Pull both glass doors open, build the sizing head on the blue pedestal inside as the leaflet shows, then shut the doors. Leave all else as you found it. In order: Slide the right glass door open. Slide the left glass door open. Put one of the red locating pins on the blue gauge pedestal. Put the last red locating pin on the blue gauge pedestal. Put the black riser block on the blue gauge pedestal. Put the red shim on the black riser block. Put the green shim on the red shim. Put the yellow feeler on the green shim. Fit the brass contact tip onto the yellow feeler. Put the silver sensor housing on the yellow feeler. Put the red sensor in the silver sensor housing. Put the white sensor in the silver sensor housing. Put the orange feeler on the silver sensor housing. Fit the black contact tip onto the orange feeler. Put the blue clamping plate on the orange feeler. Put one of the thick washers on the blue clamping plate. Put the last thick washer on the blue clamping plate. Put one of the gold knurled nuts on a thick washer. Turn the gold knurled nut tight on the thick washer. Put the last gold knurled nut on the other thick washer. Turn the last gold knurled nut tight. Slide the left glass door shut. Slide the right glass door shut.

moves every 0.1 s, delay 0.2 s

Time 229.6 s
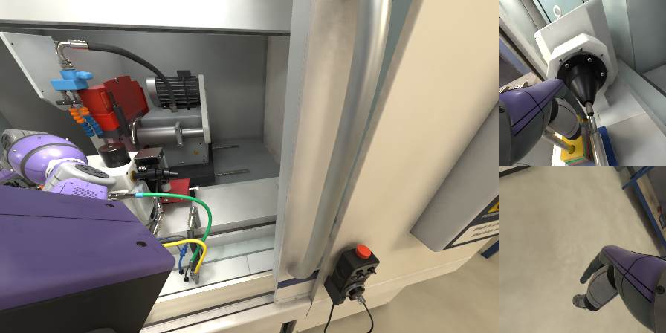C531 R583704181468588464590539516013t514527625i515567625m506543574r490540566e530604159 L321590351489599510593507535000t516463624i516442625m507455562r490457556e413554314 E537531

L501513501
L501515501
L500517502499501498500
L500519502
L500518502
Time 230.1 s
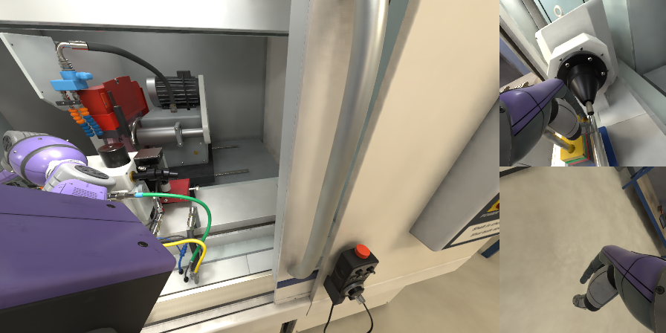C531 R583704181468588464590540516013t514527625i515567625m506543574r490540566e529604159 L321591350489599510593507535000t517463624i516442624m507455562r490457556e412554314 E537531

L498502501500500500500
hold
hold
hold
hold
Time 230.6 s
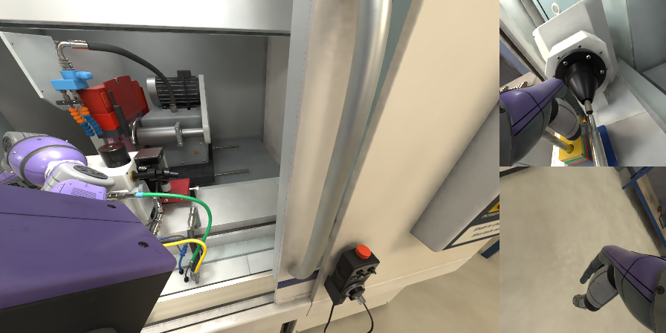C531 R583704181468588464590539516013t514527625i515567625m506543574r490540566e530604158 L321592350489599510593506535000t516464624i516443624m507455562r490457556e413555314 E537531

hold
L499500502t502475489i504522490
L499497503t501490497i502509497
L499491502t500501500i500500499
L499486501t501501500i499500500
L499489501t501501500i499499500
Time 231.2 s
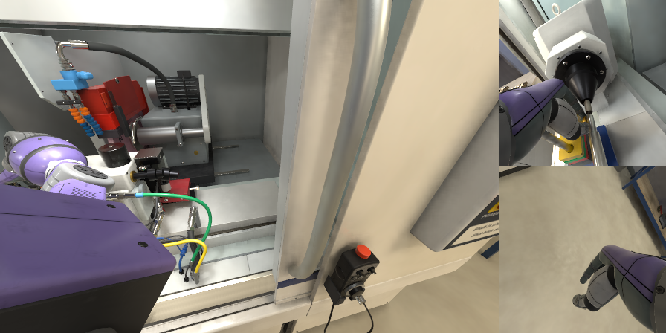C531 R583704181468588464590539516013t514527625i515567625m506543574r490540566e530604159 L322591351490599510593506535000t515464624i517442625m507455562r490457556e413554314 E537531

L500495501t501501500i500499500
Lt501503499i500497499
Lt500505500i500497500m500500502r500501502
L500500500m500501507r500502506
L500496500i499498501m500501505r500503507
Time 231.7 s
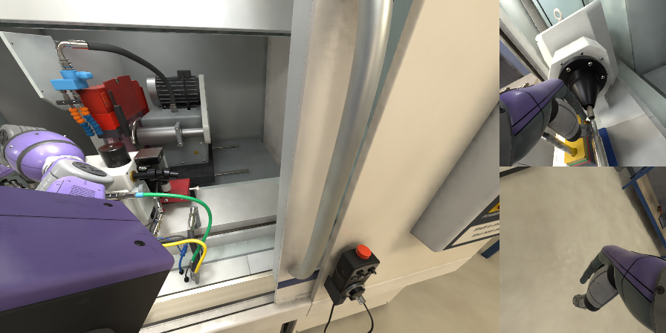C531 R583704181468588464590539516013t514527625i515567625m506543574r490540566e530604158 L321587351489599510593507535005t516468624i516439624m507455562r490457556e413553314 E537531

L500482500t499501500m500502505r500502506
L501467499i499499500m500500505r500501504
L502454495i500499500
L503450490m500499504
L504454483r500500501
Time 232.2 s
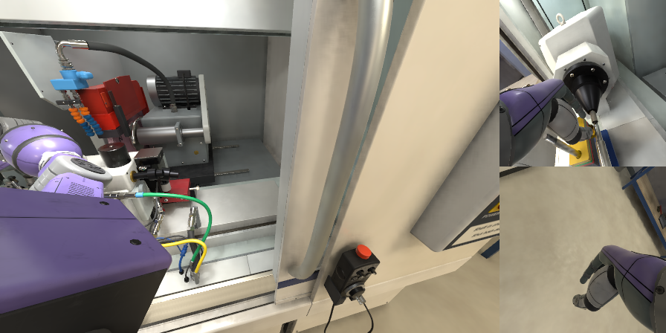C531 R583704181468588464590539516013t514527625i515567625m506543574r490540566e530604158 L322578351489599510593507535009t515471624i515436625m507457571r490460565e413548314 E537531

L504460479500500499500
L504470481
L503477485m499500501
L502488493
hold
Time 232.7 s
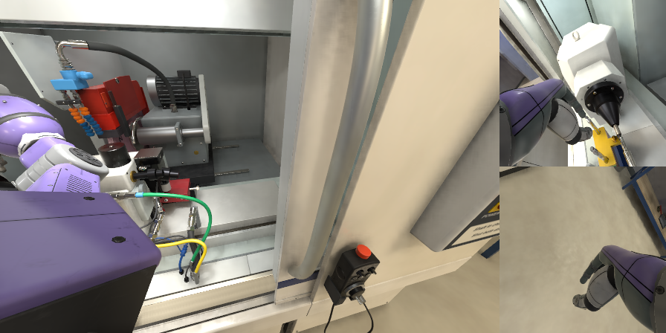C531 R583704181468588464590539516013t514527625i515567625m506543574r490540566e530604158 L324558342489599510593506535010t515471624i515435625m507457574r490460566e412545315 E537531

hold
L497511508t500502500i500499500
L495522517
L494533522
L495539521
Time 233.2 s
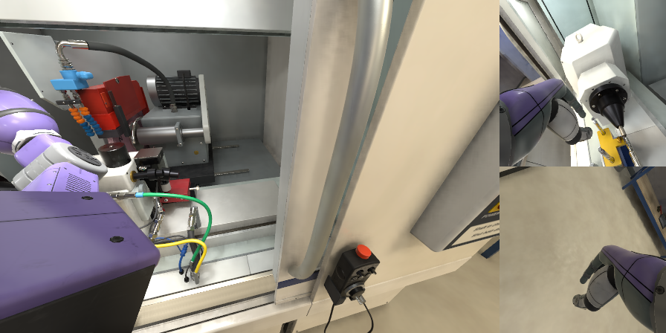C531 R583704181468588464590539516013t514527625i515567625m506543574r490540566e530604159 L323558343490599510593506535011t515472624i515435625m506457574r490460566e412544315 E537531

L497540514
L499536506
L499529501
L500524501
L500519501
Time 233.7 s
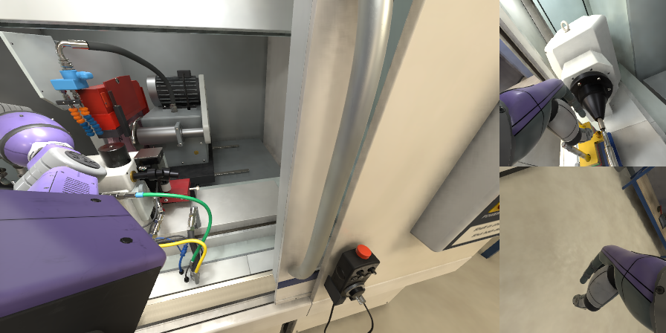C531 R583704181468588464590539516013t514527625i515567625m506543574r490540566e530604158 L322577350490599510593506535012t515473624i515434625m506457574r490460566e412549314 E537531

L500517501
L500516501
L500514501
L500509501
hold
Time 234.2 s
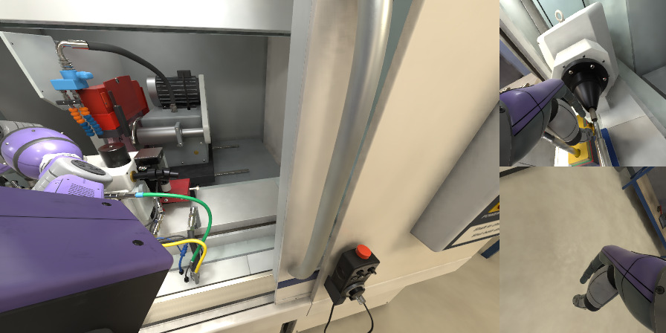C531 R583704181468588464590539516013t514527625i515567625m506543574r490540566e530604158 L322586351490599510593506535012t515473624i515434625m506457574r490460566e413552314 E537531

hold
hold
L500501500t500495500i500504500
L500502500
Li500504500
Lt500496500i500505500
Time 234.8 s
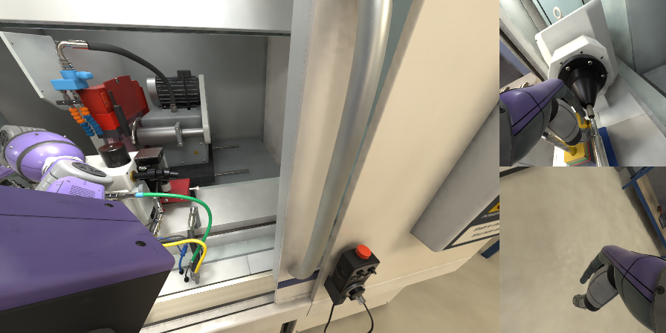C531 R583704181468588464590539516013t514527625i515567625m506543574r490540566e530604158 L322588351490599510593506535009t515471624i516436625m506457574r490460566e413553314 E537531

hold
Lt500496500i500505500
Lt500496500i500500499
Lt500501500i500501500
Lt501489497i502512496m500500499r500500499
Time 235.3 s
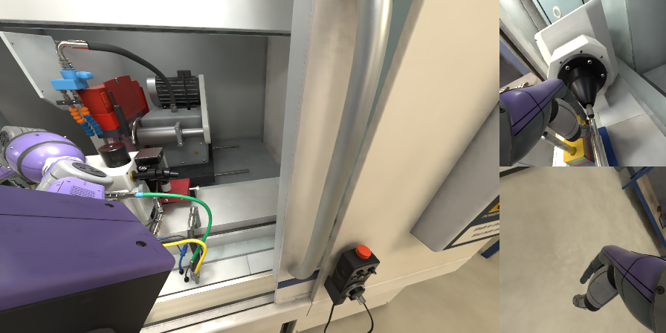C531 R583704181468588464590539516013t514527625i515567625m506543574r490540566e530604158 L322588351490599510593506535002t515466624i516441626m506457574r490460566e413553314 E537531

Lt502478491i504524490m500500497r500500497
Lt503472487i505528486
Lt502483492i502517492m500500497r500500497
Lt502484492i501517491m501500497r500500497
Lt503483492i502518491m501500497
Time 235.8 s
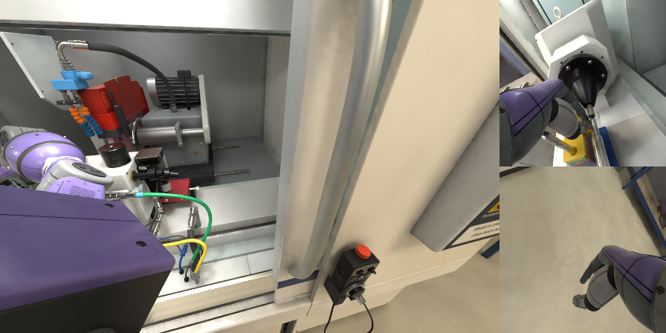C531 R583704181468588464590539516013t514527625i515567625m506543574r490540566e530604159 L321588351490599510593506535000t515459622i519449624m506456571r490460563e413553314 E537531

Lt503482492i501519490m500500497r500500497
Lt503481491m500500497r500500497
L500501501t504483492i504517491m500500497
L500503501t503484493i503516492m500500497r500499498
L500505502t503489496i502512495m500500497
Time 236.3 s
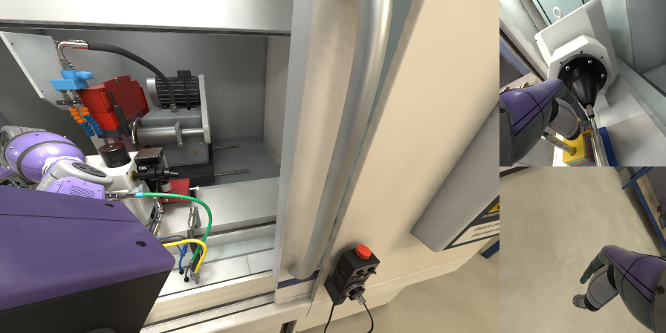C531 R583704181468588464590539516013t514527625i515567625m506543574r490540566e530604159 L321588351490599510593506535000t514459622i517449623m507456567r490460558e413553314 E537531

L500508502t503486494i503515493r500499499
L500510503t503483492i503517491m500499498r500499499
L500512503t504479490i504520489
L500513504t505477489i505522487r500499499
Lr499499499
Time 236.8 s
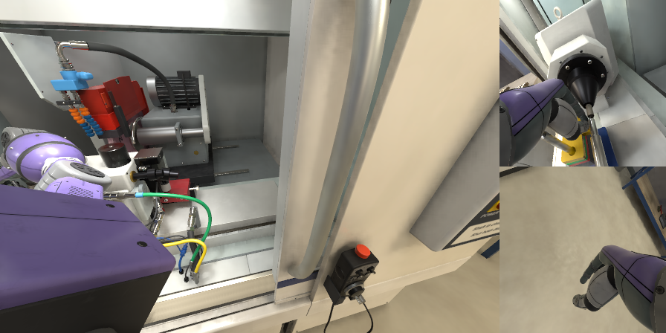C531 R583704181468588464590539516013t514527625i515567625m506543574r490540566e530604159 L321589351489599510593507535000t514459622i517449623m507455563r490458557e412553314 E537531

L500513504
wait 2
L500513504499501499500
Lt504477489r500499500
L501509503t503482492i503516491m500500501r501500502
L501504502t502496499i501502498m500500504r501501505
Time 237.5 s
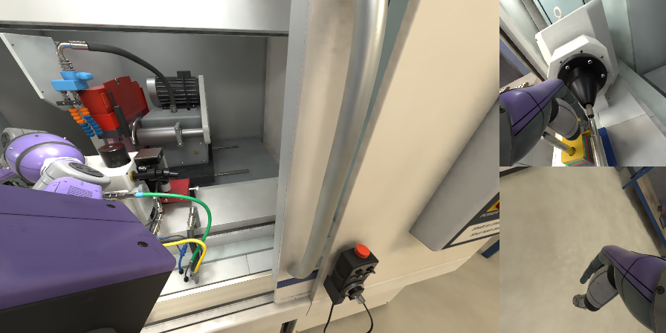C531 R583704181468588464590540516013t514527625i515567625m506543574r490540566e530604159 L320589351489599510593507535000t514459622i517450623m507455563r489457556e411552313 E537531

L501498502t501508502i498490502m500500507r501504507
L501491501t501511502i498487502m500501509r500502508
L501479500t501513503i497487503
L500466499t500507501i499494501m500501504
L500457495t500502500i500499500
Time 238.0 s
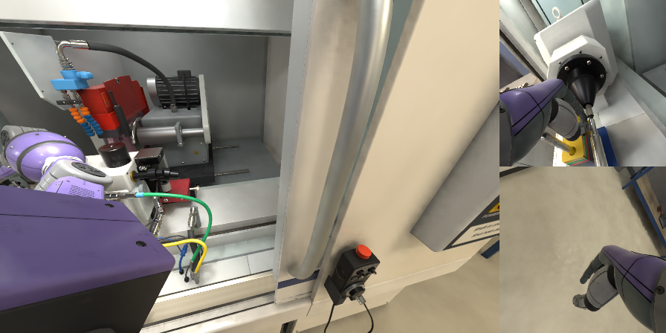C531 R583704181468588464590539516013t514527625i515567625m506543574r490540566e530604158 L322587351490599509594506535004t515466624i516439625m507456571r490460564e413552314 E537531

L501451490
L503454485t500499500
L504461481
L504468481
L503476484
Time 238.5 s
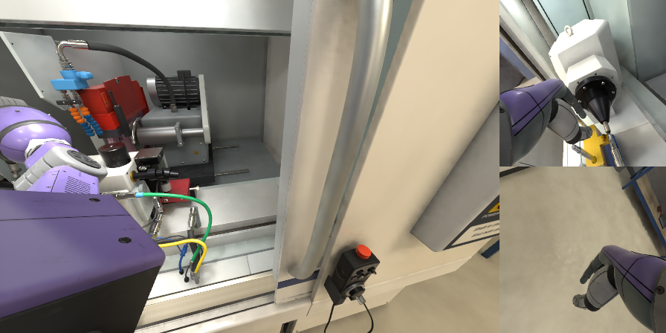C531 R583704181468588464590539516013t514527625i515567625m506543574r490540566e530604158 L323565346489599509594507535008t515470624i516437625m507457574r490460566e412546314 E537531

L502485490
hold
hold
hold
B497499503
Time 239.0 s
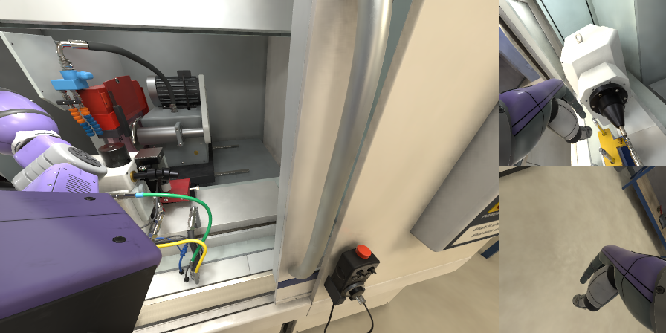C531 R583704181468588464590539516013t514527625i515567625m506543574r490540566e530604158 L324556341490599510594507535008t515470624i516437625m507457574r490460566e412545314 E537531

B487495514
B473488531
B460482546
B454479551
B458481546
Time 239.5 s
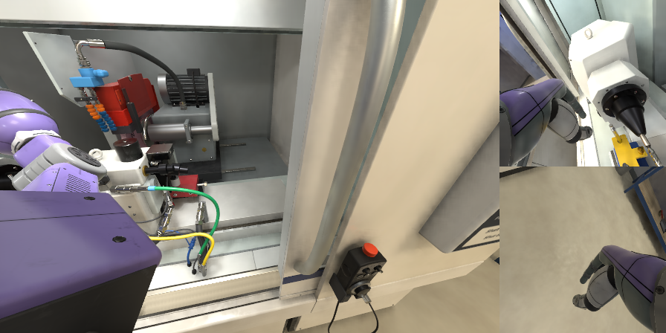C532 R583703180468588464590539516013t514527625i515567625m506543574r490540566e530603157 L324556341490599509594507535008t515470624i516437625m507457574r490460566e412545313 E537532

B469486535
B486494516
hold
hold
hold
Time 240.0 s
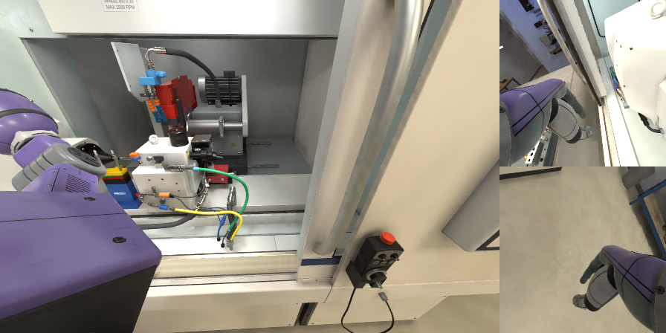C531 R583704181468588465590539516013t514527625i515567625m506543574r490540566e530604159 L324556341490599510594506535008t515470624i516437625m507457574r490460566e412545315 E537531

hold
hold
hold
hold
L499501486501501500500t500503500i499497500
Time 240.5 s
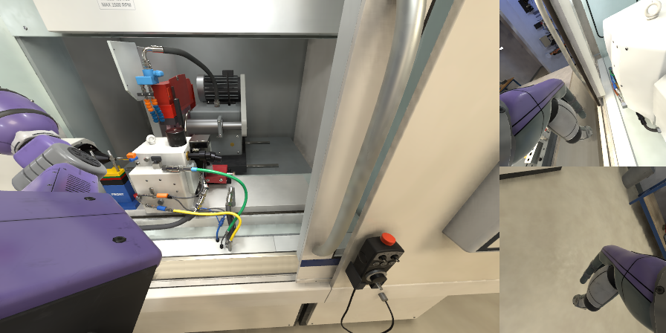C531 R583704181468588464590539516013t514527625i515567625m506543574r490540566e530604159 L324556341490599510594506535008t515470624i516437625m507457574r490460566e412545315 E537531

L498502468503503500500t500509500i499491500
L498504453504504500500t500514500i500486500
L498506445504504500500t500517500i500483500
L498508442504504501500t500518500i500482500
L497509442504504501500t500518500i500482500
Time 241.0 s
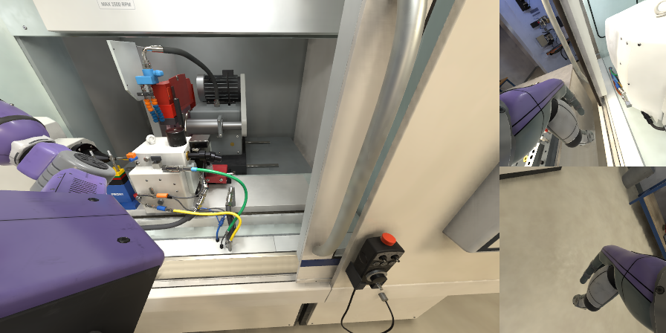C531 R583704181468588464590539516013t514527625i515567625m506543574r490540566e530604158 L323557324490598515595505530028t515483625i515423625m507457574r490460566e415550316 E537531

L497511442504504500500t500518500i500483500
L497512442504505500500t500518498i500484498
L497514444505505500500i500489498
L497515445505505500500
L497518445505506500500
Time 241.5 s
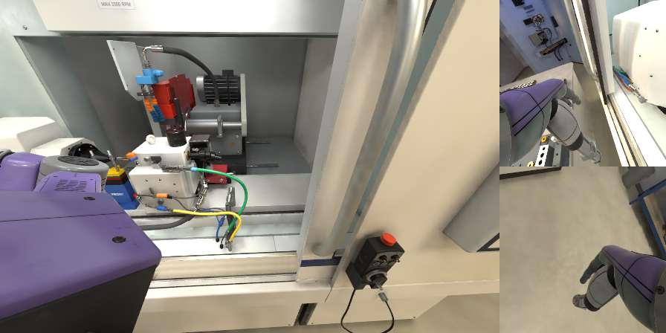C531 R583704181468588464590539516013t514527625i515567625m506543574r490540566e530604158 L322563295491596525597504522068t515510623i515396624m507457574r490460566e412548314 E537531

L497521444506506500500
L498525447506506500500
L498528449505505500500
L497530450504504501500
L497531451504504501500
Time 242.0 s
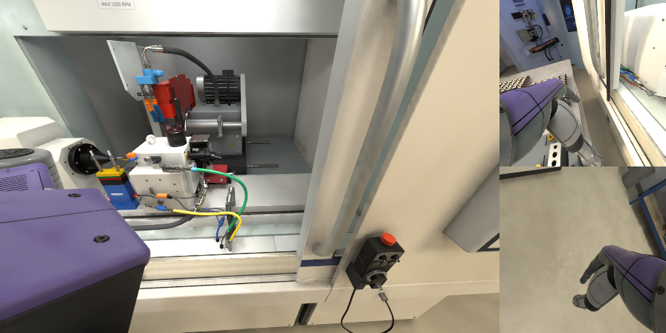C531 R583704181468588464590539516013t514527625i515567625m506543574r490540566e530604158 L320575268494593536599502512071t515512623i515394624m507457574r490460566e400539302 E537531

L498532453504504500500
L498534453503503500500
L498535453503503500500
L498534455503503500500
L498532457502502500500
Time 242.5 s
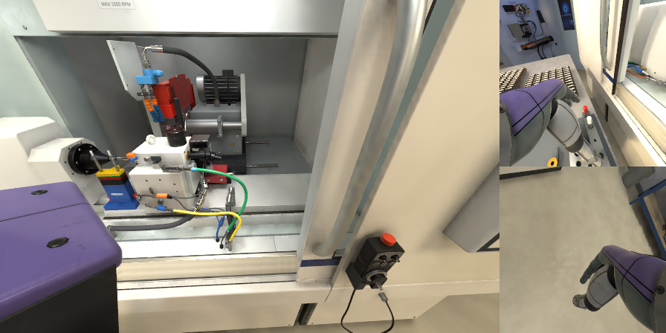C531 R583704181468588464590539516013t514527625i515567625m506543574r490540566e530604158 L319592244496590543600502506071t515512623i515394624m507457574r490460566e388532279 E537531

L498530461502502501500e492506449
L498526468502502501500e496507455
L499520476
L499510487500501500500
hold
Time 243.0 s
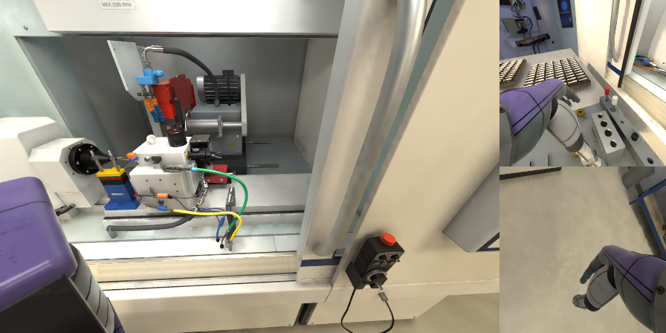C531 R583704181468588464590539516013t514527625i515567625m506543574r490540566e531604159 L319606226497588547600502502071t515512623i515394624m507457574r490460566e384536254 E537531

hold
hold
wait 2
L500500500
hold
hold
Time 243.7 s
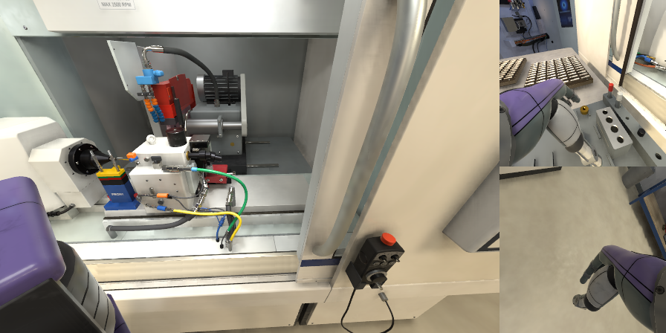C531 R583704181468588464590539516013t514527625i515567625m506543574r490540566e530604159 L319607224497588547600502501071t515512623i515394624m507457574r490460566e384536253 E537531

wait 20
L500506513
L500511526
L499515535
L499516531e502509524
L500517523e502510517
L500517514
L500516507
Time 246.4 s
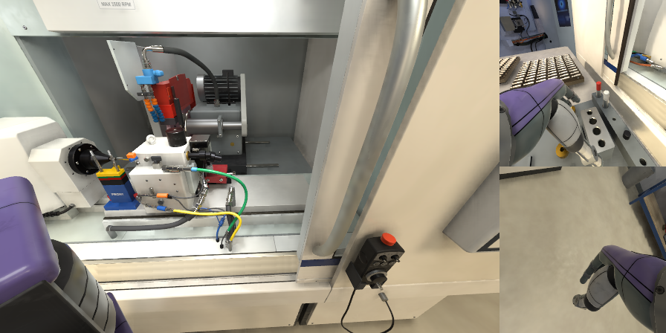C531 R583704181468588464590539516013t514527625i515567625m506543574r490540566e530604158 L318613237497588547600502501071t515512623i515394624m507457574r490460566e384539263 E537531

L500514503
L500509500
hold
hold
hold
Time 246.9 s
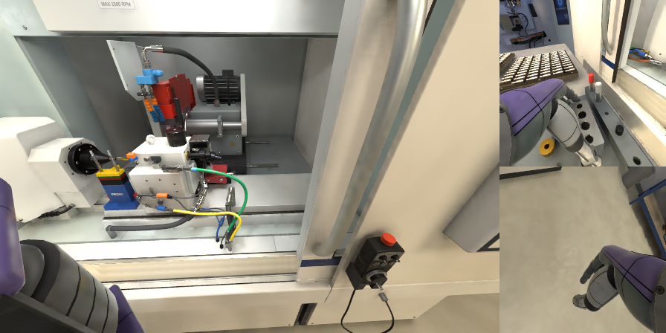C531 R583704181468588464590539516013t514527625i515567625m506543574r490540566e530604158 L318620240497588547600502501071t515512623i515394624m507457574r490460566e384542262 E537531

Lt500496501i500501500
Lt500489502i500505502
hold
Lt500492501i500509502
Lt500497501i500504501
Lt500483502i500516503m500500498r500500499
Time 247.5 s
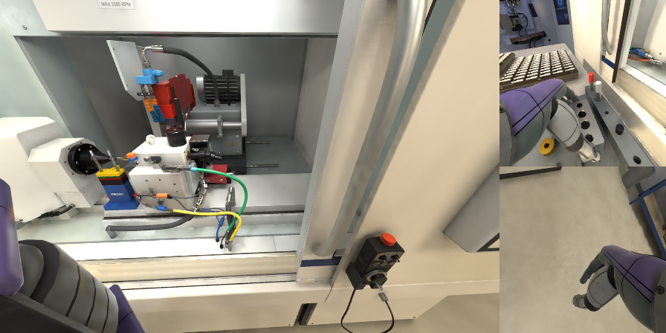C531 R583704181468588464590539516013t514527625i515567625m506543574r490540566e530604158 L318620240497588547600502501062t515505624i515400625m507457574r490460566e384542262 E537531

Lt501469501i501528503m500500497r500500497
Lt502461499i502535501m500500497
Lm500500497r500500497
Lt502461499m500500497r500500497
Lt502463499m500500497
Lm500500497r500500497
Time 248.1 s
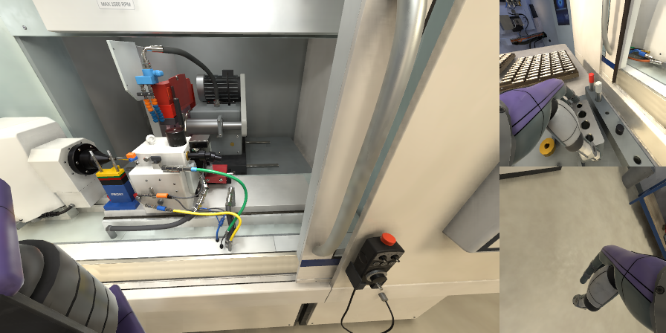C531 R583704181468588464590539516013t514527625i515567625m506543574r490540566e530604158 L318620240497588547600503501058t515504624i516404626m507457569r490459562e384542262 E537531

hold
Lm500500497r500499497
L500492501
L500480501
L499463501i501532501m500499498r500499498
L501449502
L504447514
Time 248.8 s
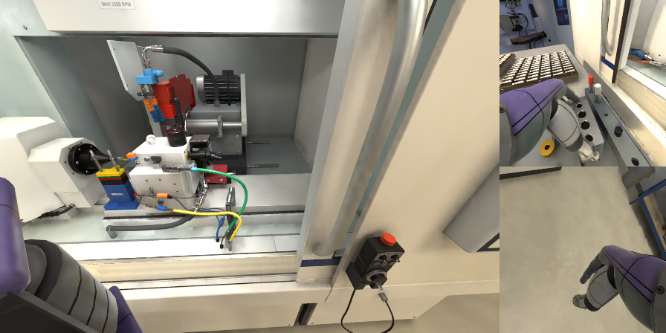C531 R583704181468588464591539516013t514527625i515567625m506543574r490540566e531604158 L318615240497588547600502501058t515503624i516404626m507456565r490458557e385539266 E537531

L507454529
L509463541
L511468545
L512469548t504463499i501533501m500499499r500499500
L512470547
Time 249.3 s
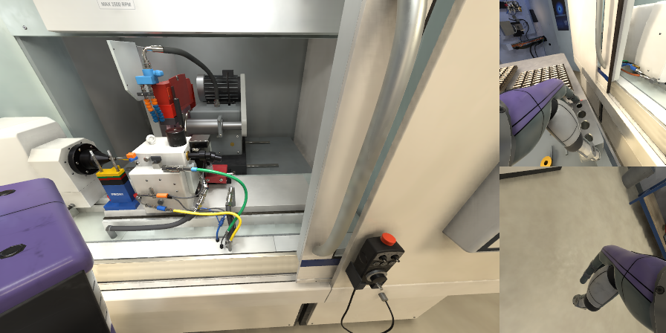C531 R583704181468588464590539516013t514527625i515567625m506543574r490540566e530604158 L321592252497589546600502502059t514503624i515403626m507456563r490458556e391535287 E537531

L511470548
L511471548
L512473549
L512474548501500500500e527516528
L512475550e528519525
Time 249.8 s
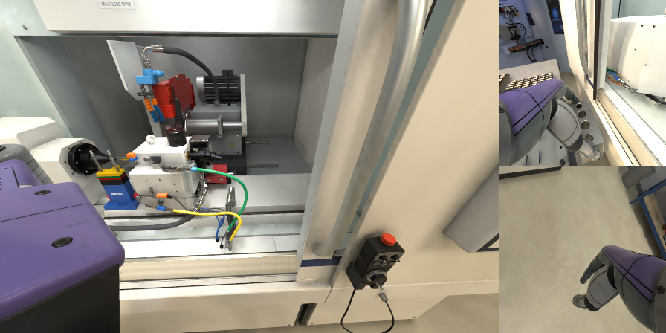C531 R583704181468588464590539516013t514527625i515567625m506543574r490540566e530604158 L327578277497589546600502502059t515503625i514403626m507455562r490457556e404541307 E537531

L512476551e528518522
L512478552e527513519
L513479552
L513481552500499500500
L513483552
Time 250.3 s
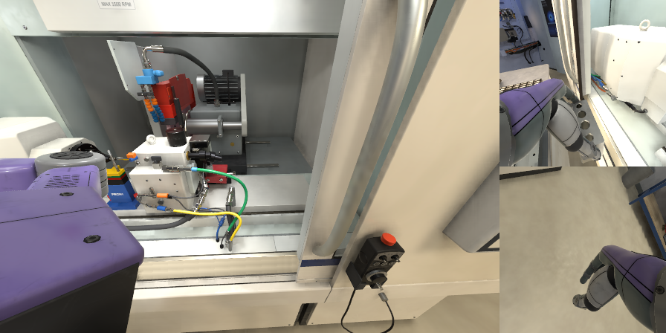C531 R584704181468588464591539516013t514527625i515567625m506543574r490540566e531604159 L333566304497588547600502502059t515503625i514403626m507455562r490457556e418549319 E537531

L513484554
L513486553501500500500
L513488553
L513488554501499500500t501463499i502532501
L514489554
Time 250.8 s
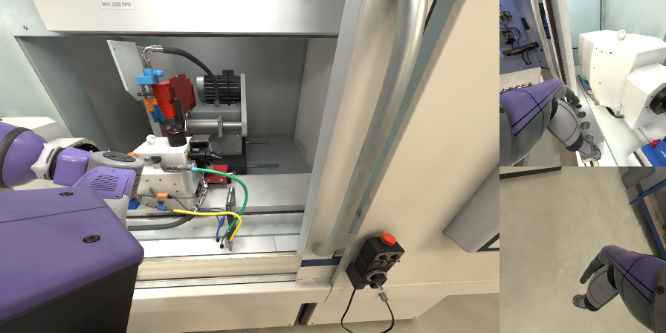C531 R583704181468588464590539516013t514527625i515567625m506543574r490540566e531604159 L340559331497588547600502503059t516503625i514404626m507455562r490457556e430552324 E537531

L514490554
L514492554
L513492553
L513493555
L513494554
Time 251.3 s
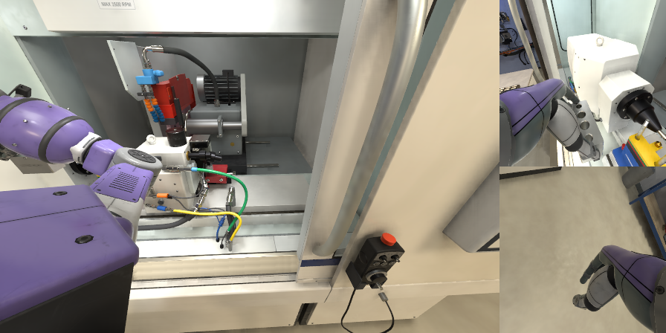C531 R583704181468588464590539516013t514527625i515567625m506543574r490540566e531604159 L346555357497588547600502504059t514503625i514403626m507455562r490457556e435552327 E537531

L513494552501499500500
L512494547
L510495541
L507496532
L504497519
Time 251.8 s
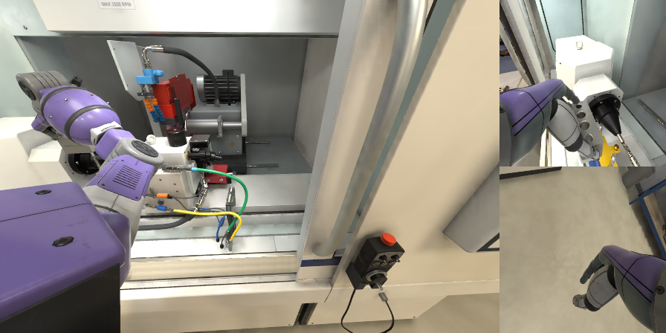C531 R583704181468588464590539516013t514527625i515567625m506543574r490540566e531604159 L353552386496588547600502505059t514503624i514403626m507455562r490457556e435545328 E537531

L502498507
L500498500
L500498499t504462499
hold
L500500499
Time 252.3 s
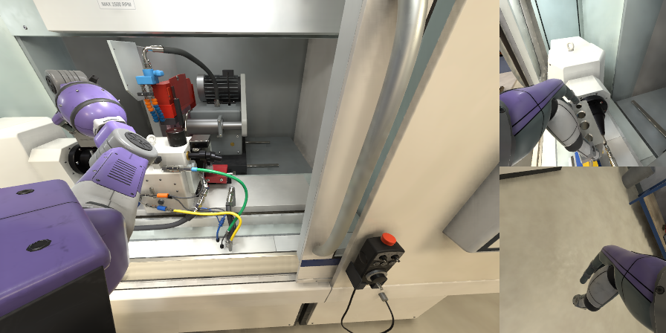C531 R583704181468588464590539516013t514527625i515567625m506543574r490540566e531604159 L355552394496588547600502505059t514503624i514403626m507455562r490457556e434542328 E537531

L500502499
L501504499499500501500
L501505500
L501505500
L500504499500499500500
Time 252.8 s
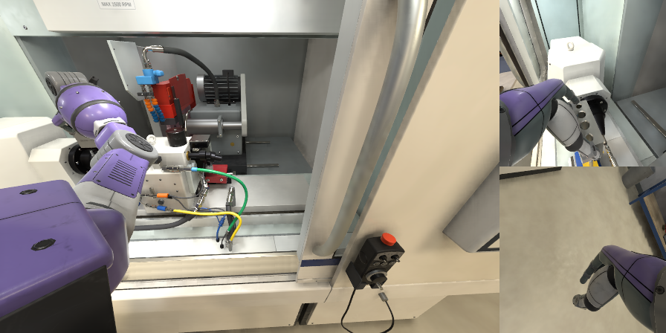C531 R583704181468588464590539516013t514527625i515567625m506543574r490540566e531604159 L355553394496588547600502505059t515503625i514403626m507455562r490457556e434544328 E537531

L500504499
L500504499
L501504500
L501504500
L501504500
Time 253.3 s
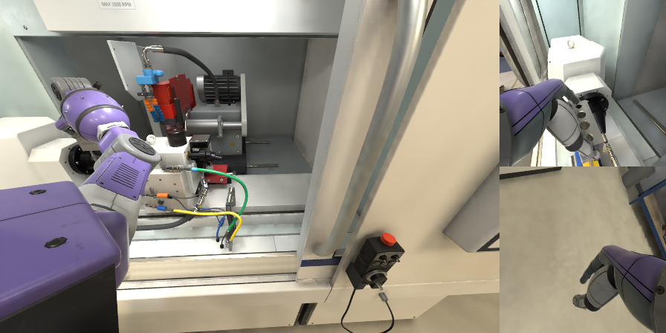C531 R583704181468588464590539516013t514527625i515567625m506543574r490540566e531604159 L355556394495588546600502506059t515503625i514403626m507455562r490457556e435546328 E537531

L500504499
L500504499
L500504499t502462498i502532501
L501503499
hold
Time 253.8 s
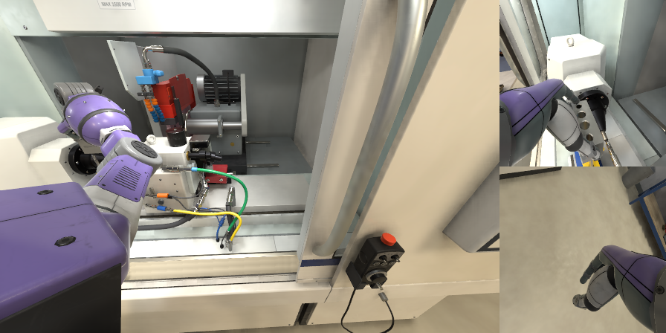C531 R583704181468588464590539516013t514527625i515567625m506543574r490540566e531604159 L355559394495588547600503506059t515503625i514403626m507455562r490457556e435548328 E537531

hold
hold
L500511500
L500524500
L500534500
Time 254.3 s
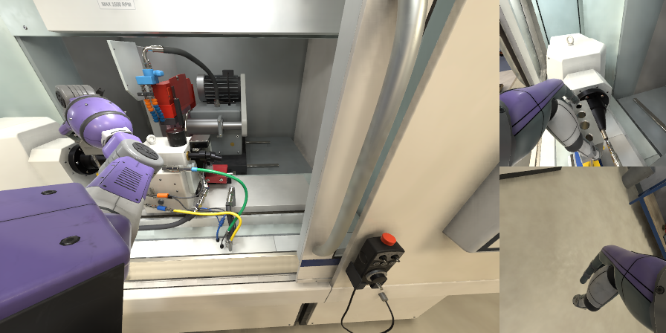C531 R583704181468588464590539516013t514527625i515567625m506543574r490540566e531604159 L355561394495588547600503506059t515503624i515403626m507455562r490457556e436549328 E537531

L500534499
L500531499
L500525499
L500518499
L500512500
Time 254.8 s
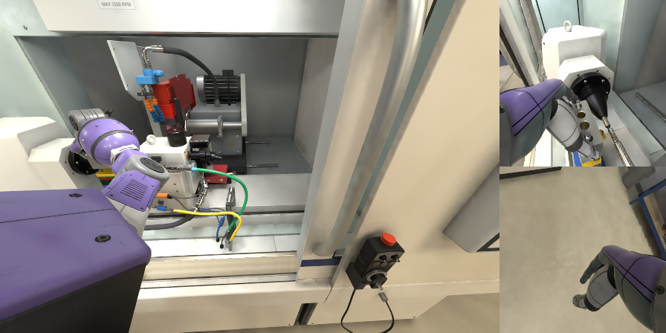C531 R583704181468588464590539516013t514527625i515567625m506543574r490540566e531604159 L355578394495588547600503506059t514503624i515403626m507455562r490457556e438558326 E537531

L500505500
L500501500499500500500
hold
hold
L500500499t502471501i501524502
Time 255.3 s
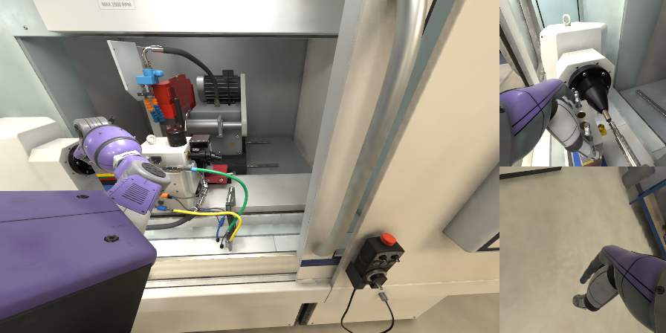C531 R583704181468588464590539516013t514527625i515567625m506543574r490540566e531604159 L355582394495589546600503506059t514503624i515403626m507455562r490457556e438560326 E537531

Lt500490501i500508501
L500499500t500501500i500499500
Lt500501500i500499500
Lt500501500i500499500
Lt500501500i500499500
Lt501503500i500497499m500501502r500501502
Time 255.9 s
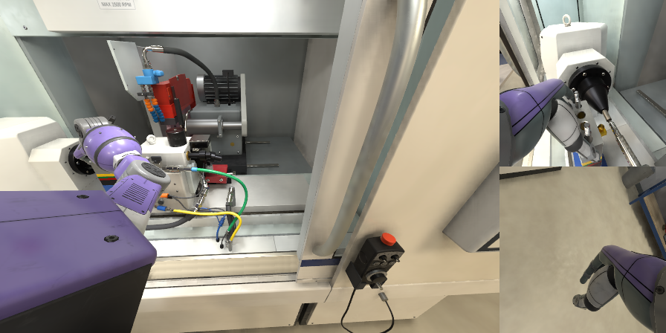C531 R583704181468588464590539516013t514527625i515567625m506543574r490540566e531604159 L355581394495589546600503506063t514506624i514400625m507455562r490457556e438560326 E537531

Lt501505500i500496499m500502506r500501505
Li501496499m500502507r500501505
Lt501501500i501495499m500501507r500501505
Li501499500m500500506r500501505
Li500501500r500501504
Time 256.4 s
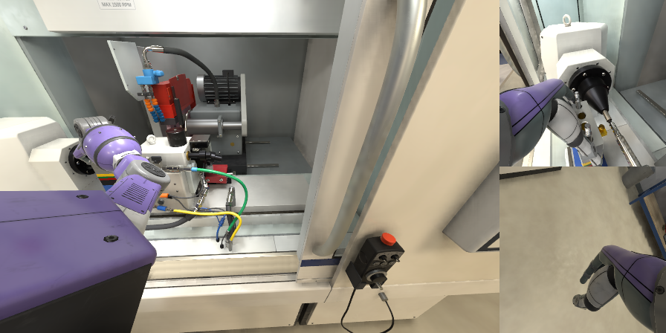C531 R583704181468588464590539516013t514527625i515567625m506543574r490540566e530604159 L355581394495589546600503506070t515511623i515396624m507457569r490458560e438560326 E537531

L500499499r500501503
L501489494m500500501r500501502
L501478488501500500500
L501467481
L501462478
